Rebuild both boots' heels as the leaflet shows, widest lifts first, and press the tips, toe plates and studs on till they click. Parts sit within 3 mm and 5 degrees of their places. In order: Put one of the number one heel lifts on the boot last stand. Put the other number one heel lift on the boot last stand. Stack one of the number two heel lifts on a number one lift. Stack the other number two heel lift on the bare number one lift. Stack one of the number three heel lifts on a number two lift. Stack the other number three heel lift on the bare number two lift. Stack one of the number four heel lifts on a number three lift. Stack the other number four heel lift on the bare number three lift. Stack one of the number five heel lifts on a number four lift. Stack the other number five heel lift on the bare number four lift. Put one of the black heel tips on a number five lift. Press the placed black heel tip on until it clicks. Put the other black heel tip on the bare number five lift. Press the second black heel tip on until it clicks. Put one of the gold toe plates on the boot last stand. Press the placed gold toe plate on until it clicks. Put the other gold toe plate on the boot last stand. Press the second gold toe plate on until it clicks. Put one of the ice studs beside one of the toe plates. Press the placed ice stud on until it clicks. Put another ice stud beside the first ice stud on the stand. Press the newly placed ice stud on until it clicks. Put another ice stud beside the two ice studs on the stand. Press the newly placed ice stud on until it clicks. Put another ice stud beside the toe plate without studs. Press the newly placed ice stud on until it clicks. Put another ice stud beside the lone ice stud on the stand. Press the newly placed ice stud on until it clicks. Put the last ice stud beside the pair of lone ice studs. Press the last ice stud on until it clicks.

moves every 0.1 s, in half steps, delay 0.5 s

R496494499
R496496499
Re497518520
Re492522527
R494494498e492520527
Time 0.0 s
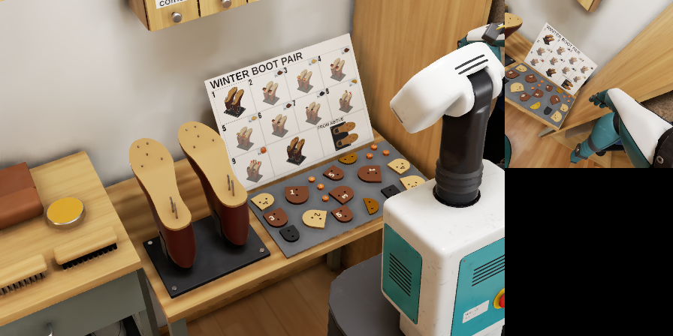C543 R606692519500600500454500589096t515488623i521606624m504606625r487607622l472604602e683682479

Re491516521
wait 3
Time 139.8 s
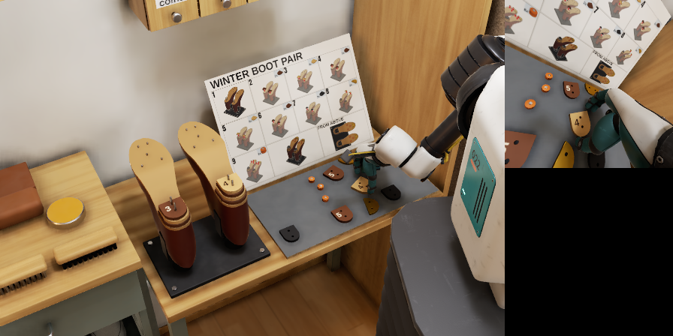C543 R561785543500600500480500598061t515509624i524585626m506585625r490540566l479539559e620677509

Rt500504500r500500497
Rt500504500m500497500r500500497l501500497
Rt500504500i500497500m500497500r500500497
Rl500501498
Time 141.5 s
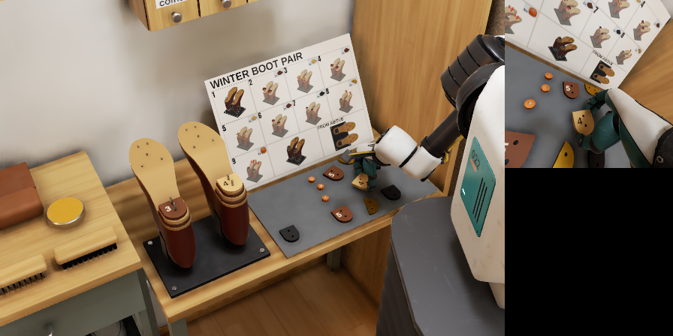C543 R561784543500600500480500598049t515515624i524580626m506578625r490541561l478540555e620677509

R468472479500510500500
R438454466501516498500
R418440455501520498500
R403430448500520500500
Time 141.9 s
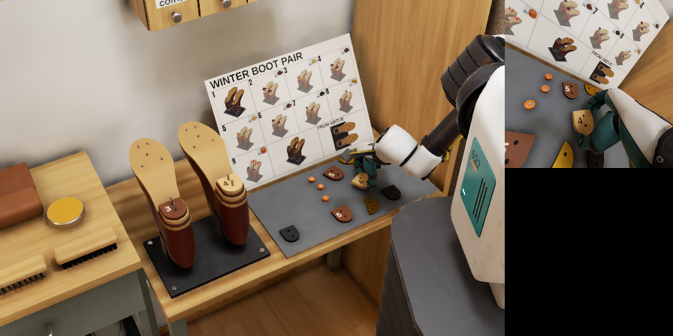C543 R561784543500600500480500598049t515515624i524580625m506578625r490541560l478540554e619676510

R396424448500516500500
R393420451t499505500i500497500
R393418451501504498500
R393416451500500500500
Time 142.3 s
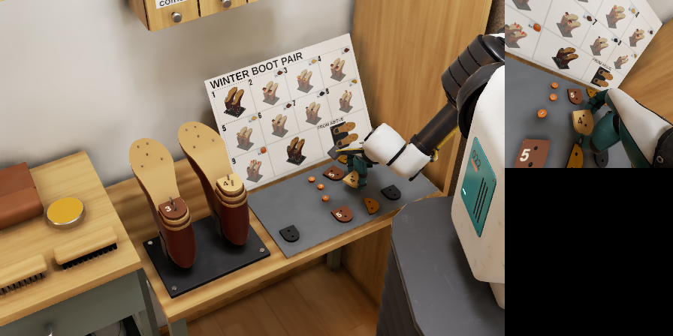C543 R552778538500600500488500599049t516515624i524580625m506578625r490541560l478540554e617675512

R392416452498496499500
R394418456500492500500
R394418456500488500500
R393418455500486500500
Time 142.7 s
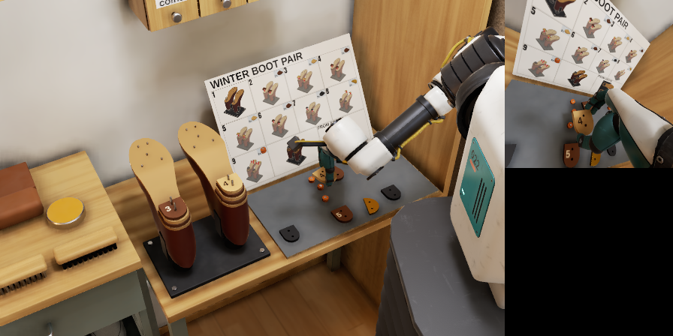C543 R530761527500600501497499600049t515515624i524580625m506578625r490541560l478540554e604681514

R391420454500484500500
R389424450500484500500
R389428447502486501500
R388436441t501505500i499497500
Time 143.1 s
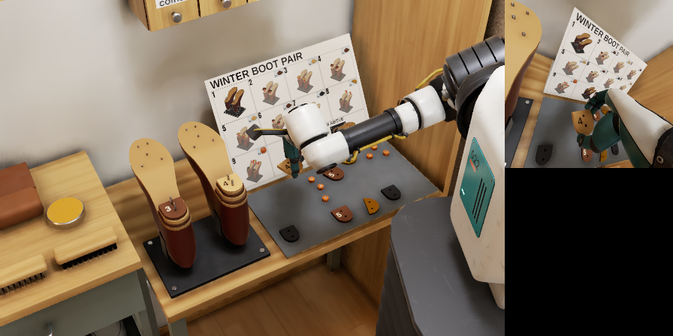C543 R511747520500600500494500600049t514515624i524580625m506578625r490541560l478540554e595694508

R387448436
R389466427500510500500
R393482420500524500500
R405502417502540501500
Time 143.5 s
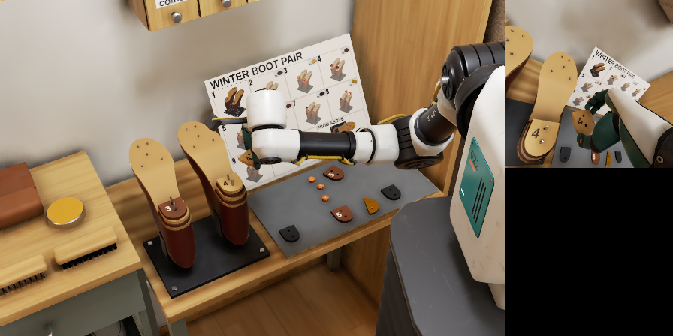C543 R487730509500600499483501598049t514515624i524580625m506578625r490541560l478540554e566712485

R420516421502548501500
R447522438502544501500
R470520458502532501500
R487522477500518500500
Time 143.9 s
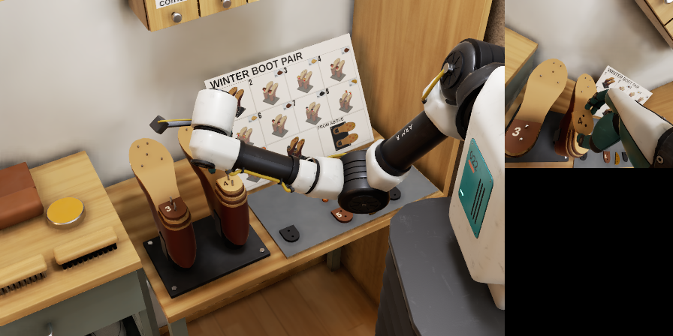C543 R467723497500600499486501599049t515515624i524580625m506578625r490541560l478540554e544712466

R497522490499508502500
R502516497
hold
R501500498
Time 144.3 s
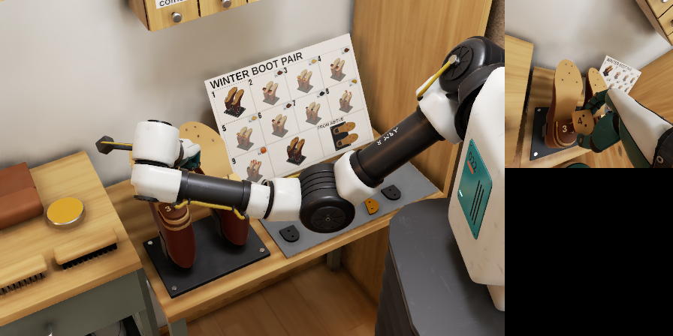C543 R452727482500600500518499598049t515515624i524580625m506578625r490541560l478540554e524701446

hold
hold
hold
hold
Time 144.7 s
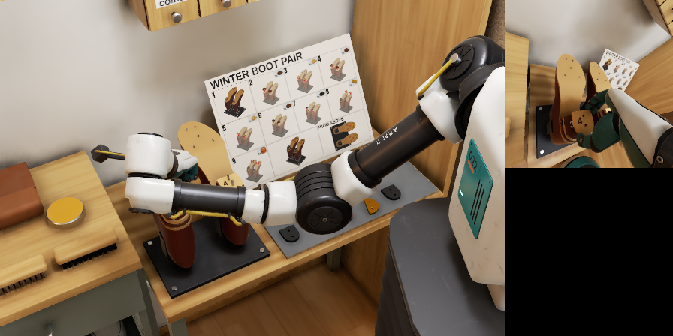C543 R451730481500600500521500598049t515515624i524580625m506578625r490541560l478540554e524701445

hold
R504496498
hold
R504496498
R504496498
hold
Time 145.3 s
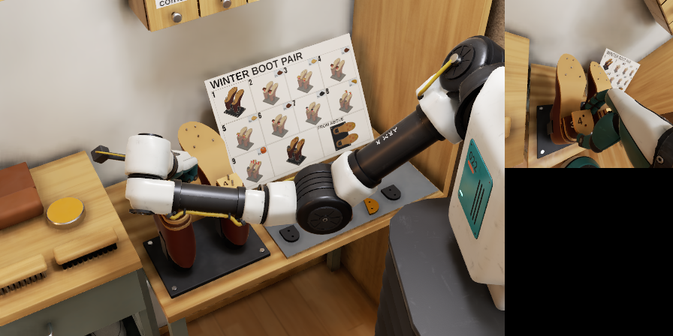C543 R451731481500600500521500598049t515515624i524580625m506578625r490541560l478540554e524701445

hold
R502498497
R502500497
R502504497
R501504498
R501504498
R501504498
R502512497
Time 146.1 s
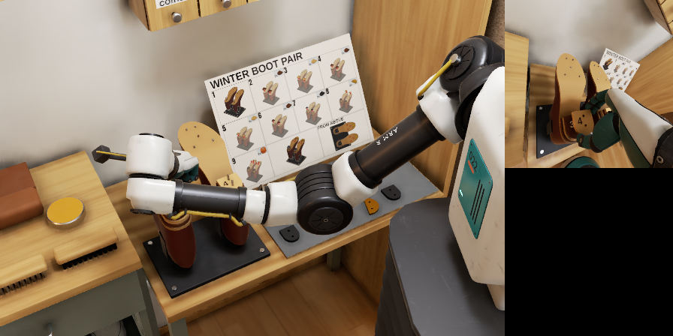C543 R452731481500600500521500598049t515515624i524580625m506578625r490541560l478540554e524701445

R502518497
R502520497
R501516498
R501508498
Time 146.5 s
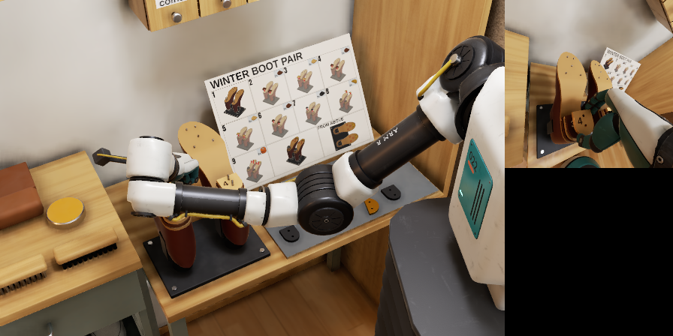C543 R452732481500600500521500598049t515515624i524580625m506578625r490541560l478540554e524701445

hold
hold
Rt501504500i500498500m500499500
Rt500501500i500499500
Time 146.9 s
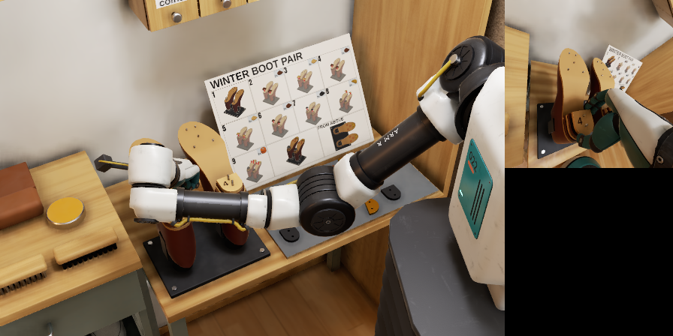C543 R452736481500600500521500598049t515515624i524580625m506578625r490541560l478540554e525702445

Rt500499500i500501500m500501500
Rt500497500i500503500m500503500
Rt500496500i500505500m500505500
hold
Rt500497500i500501500r500500502l500500502
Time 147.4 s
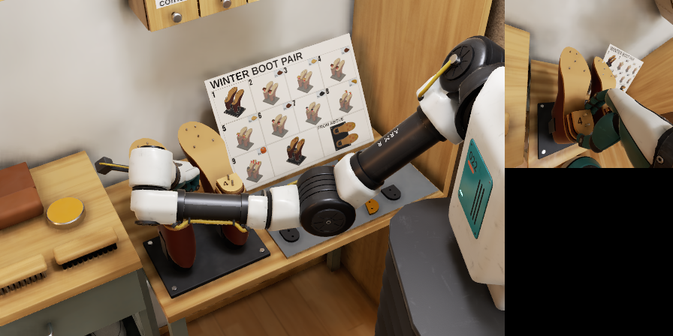C543 R451737481500600500521500598049t515515625i524580625m506578625r490541560l478540554e525702445

hold
R504494498t500501500i499500500r500499505l501499505
R504478498t500506500i500498500m500498500r500499503l501499503
R503460500t500501500i500497500m500499500r500500503l501499503
R508458503500496500500t500504500m500498500l500500501
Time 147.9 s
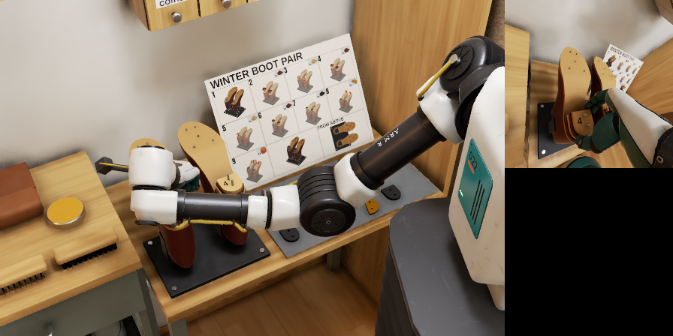C543 R451737481500600500521500598058t515511625i524585625m506583625r490541560l478540554e525702445

R521468509501492498500t500498500m501500500l500500501
R545480523501480498500
R568484539500468500500
R593490551500458500500
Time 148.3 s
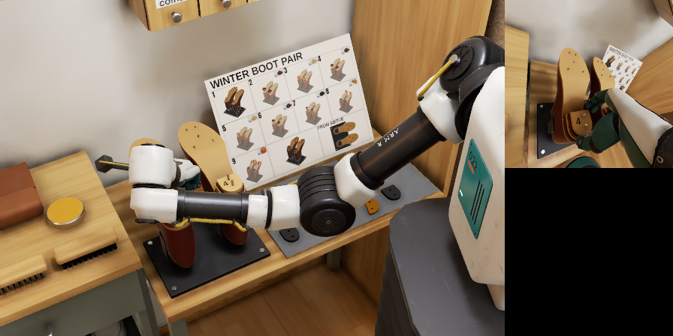C543 R452734481500600500521500598054t515514625i524583625m506582625r490540565l479539559e525702445

R609494556500456500500
R620502555500460500500
R625510551500466500500
R626526541500474500500
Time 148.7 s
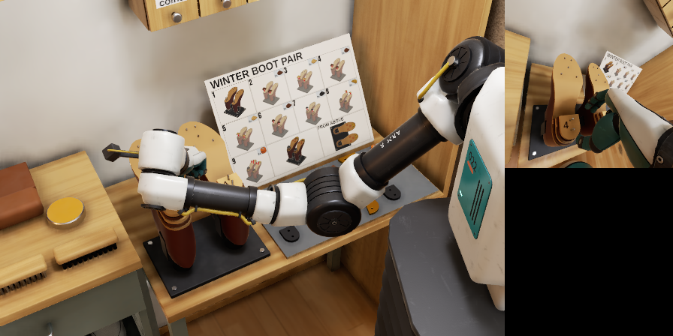C543 R459730486500600500508500600054t515512625i524582625m507582625r490541566l479539559e532708449

R623542535501484498500
R617560527500490500500
R611572525500494500500
R608582525500494500500
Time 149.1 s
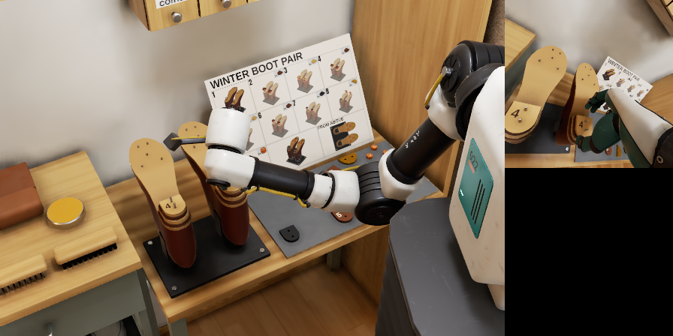C543 R479730496500600500483500599055t515512625i524582625m507582625r490541566l479539559e551716462

R601586527500494500500
R600592529498490499500
R596592531498488499500
R595592532501486498500
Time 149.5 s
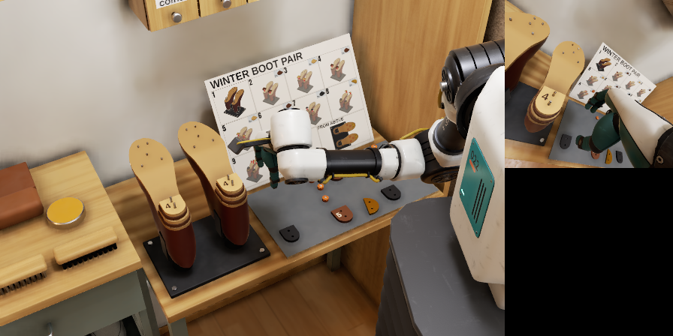C543 R503740503500600500472500596055t515512625i524582625m507582625r490541566l479539559e584714485

R589590533500484500500
R579582530500484500500
R564570526500486500500
R537552514
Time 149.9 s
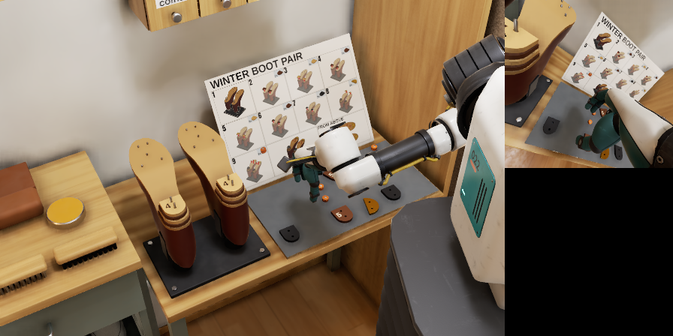C543 R526761510500600500465500594055t515512625i524582625m507582625r490541566l479539559e613694500

R516536505500496500500
R503520500
R498508499
hold
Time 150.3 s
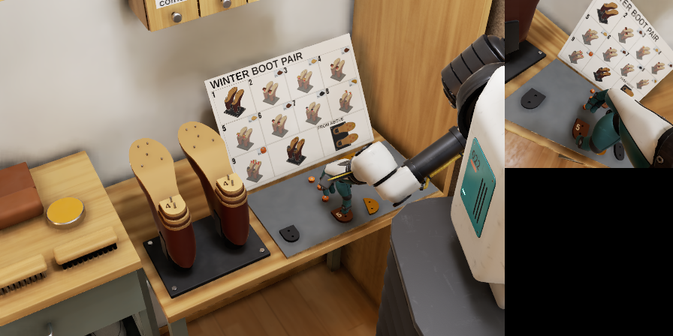C543 R543778517500600500456500590055t515512625i524582625m507582625r490541566l479539559e623688499

R498498499
hold
hold
hold
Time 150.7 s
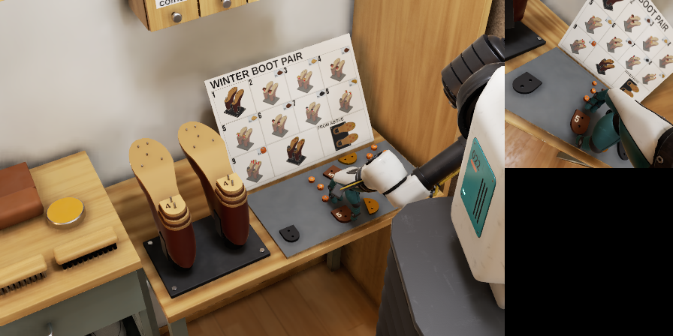C543 R545783518500600500454500589055t515512625i524582625m507582625r490541566l479539559e624691495

hold
R497498498
R494498498
R494498498
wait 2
R497504498
R497512498
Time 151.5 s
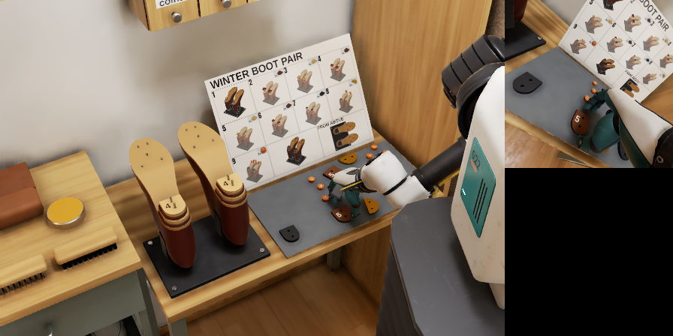C543 R545783518500600500454500589055t515512625i524582625m507582625r490541566l479539559e624691495

R497516498
R497516498m499500500
R498514499t500505500i500498500m499498500r500500499l500500499
R500508497t500503500i500497500m500496500r500499500l500500501
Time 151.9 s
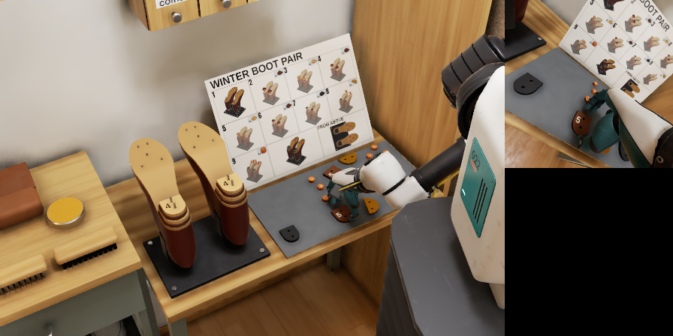C543 R544784518500600500454500589055t515512625i524582625m507582625r490541566l479539559e624692495

R500502497t500504500i500498500m500498500l500500499
Rt500505500i500498500m500498500r500500498l500500498
Ri500497500m500498500r500500497
Rl501500497
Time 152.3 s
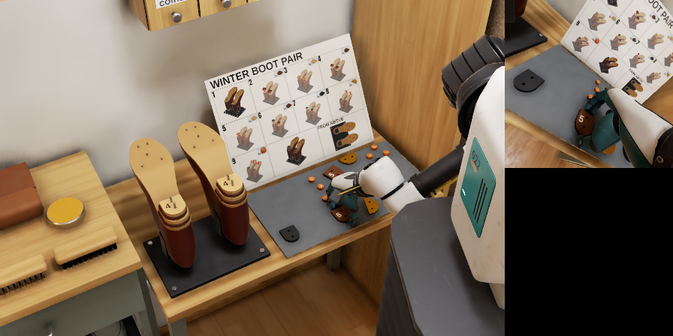C543 R544787518500600500454500589055t515512625i524582625m506582625r490541566l479539559e623694492

R500504500t501505500r500500497l501501498
R500506500t501505499i500497500m500498500
R500500500
R498492499r499501499l500500499
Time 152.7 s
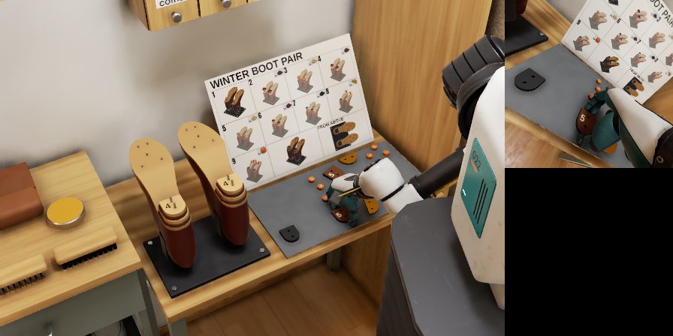C543 R544788518500600500454500589050t515514625i524580625m506579625r490540564l479539558e623695491

R498482499t500504500i500497500m500498500
R498476499m500497500
R500480497t500504500
R500486497t500505499i499497499
Rm500497499
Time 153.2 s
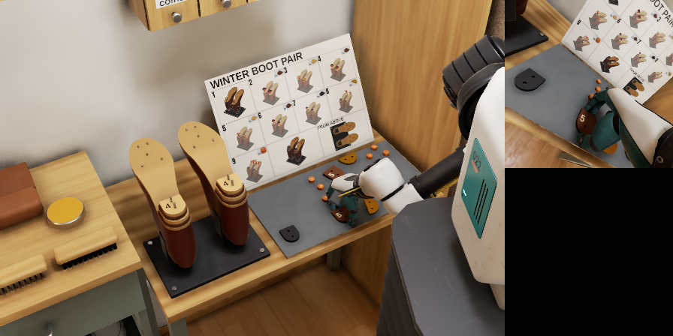C543 R544788518500600500454500589045t515518624i524577626m506577625r491540561l479540556e623695492

hold
R498496499
hold
hold
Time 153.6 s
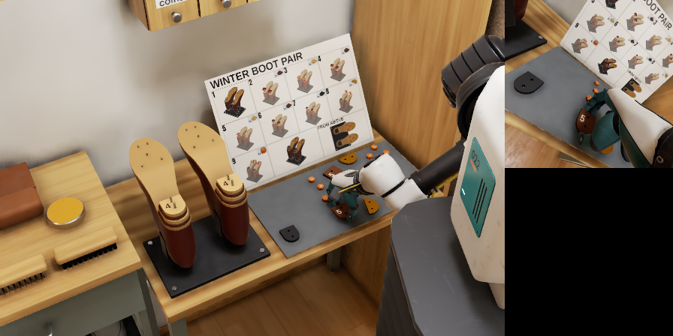C543 R544785518500600500454500589044t515518624i524577626m506577626r490541561l479540555e623693494

R487480494500502500500
R473458489500504500500
R448434482500506500500
R429416474501508498500
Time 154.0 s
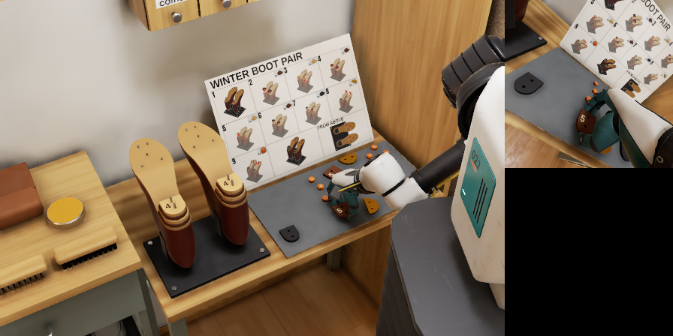C543 R544784518500600500454500589043t515517624i523576625m506576625r490541561l479540555e624692494

R413406469501510498500
R409404466501510498500
R408404465500506500500
R411404464500504500500
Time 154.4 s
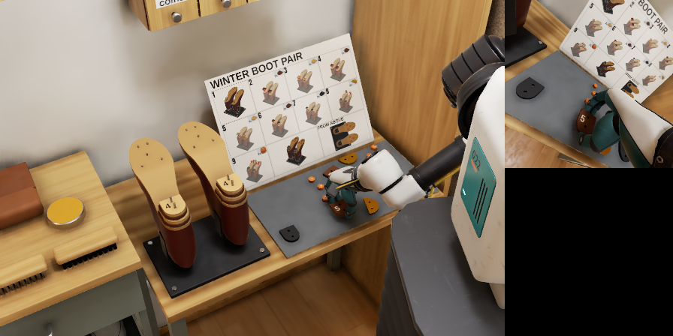C543 R542780517500600500455500589043t515517624i523576625m506576625r490541561l479540555e623691496

R408404465
R406406464500498500500
R403410464500494500500
R401414464501490498500
